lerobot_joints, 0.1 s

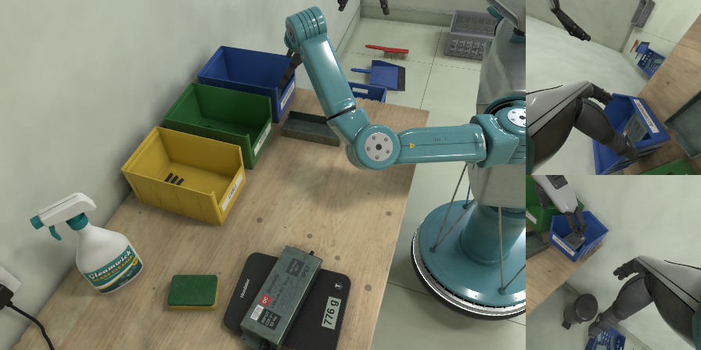R joints 146 19 -82 92 -88 98 -107, 521 -44 1121, 0 0 -100, 100 0 0, 96, tips 15 -12 123, 21 106 124, 4 106 125. L joints 109 33 -48 77 88 -88 -48, 654 175 1059, 44 5 -90, -12 99 0, 96, tips 15 11 123, 21 -105 125, 4 -106 126. Torso joints 136. Camera 303 1004 1697, 33 -57 -76, -92 -39 -10
{"right_j1.pos": 145.9, "right_j2.pos": 19.5, "right_j3.pos": -82.0, "right_j4.pos": 92.2, "right_j5.pos": -88.4, "right_j6.pos": 98.4, "right_j7.pos": -107.1, "right_grip.pos": 100, "right_thumb_x.pos": 15.0, "right_thumb_y.pos": -12.0, "right_thumb_z.pos": 123.1, "right_index_x.pos": 21.2, "right_index_y.pos": 105.6, "right_index_z.pos": 124.3, "right_middle_x.pos": 4.0, "right_middle_y.pos": 106.3, "right_middle_z.pos": 125.3, "left_j1.pos": 109.0, "left_j2.pos": 32.9, "left_j3.pos": -47.9, "left_j4.pos": 77.1, "left_j5.pos": 88.2, "left_j6.pos": -88.1, "left_j7.pos": -48.1, "left_grip.pos": 100, "left_thumb_x.pos": 15.1, "left_thumb_y.pos": 11.1, "left_thumb_z.pos": 123.4, "left_index_x.pos": 21.3, "left_index_y.pos": -104.6, "left_index_z.pos": 124.6, "left_middle_x.pos": 4.1, "left_middle_y.pos": -105.8, "left_middle_z.pos": 125.5, "t1.pos": 136.0}

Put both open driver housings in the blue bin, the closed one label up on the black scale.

{"right_j1.pos": 146.0, "right_j2.pos": 19.4, "right_j3.pos": -82.0, "right_j4.pos": 92.2, "right_j5.pos": -88.4, "right_j6.pos": 98.4, "right_j7.pos": -107.1, "right_grip.pos": 100, "right_thumb_x.pos": 15.0, "right_thumb_y.pos": -12.0, "right_thumb_z.pos": 123.1, "right_index_x.pos": 21.2, "right_index_y.pos": 105.6, "right_index_z.pos": 124.3, "right_middle_x.pos": 4.0, "right_middle_y.pos": 106.3, "right_middle_z.pos": 125.3, "left_j1.pos": 101.9, "left_j2.pos": 43.0, "left_j3.pos": -44.7, "left_j4.pos": 93.7, "left_j5.pos": 90.8, "left_j6.pos": -85.9, "left_j7.pos": -45.8, "left_grip.pos": 100, "left_thumb_x.pos": 15.2, "left_thumb_y.pos": 11.8, "left_thumb_z.pos": 123.2, "left_index_x.pos": 21.3, "left_index_y.pos": -105.7, "left_index_z.pos": 124.6, "left_middle_x.pos": 4.2, "left_middle_y.pos": -106.4, "left_middle_z.pos": 125.4, "t1.pos": 135.7}
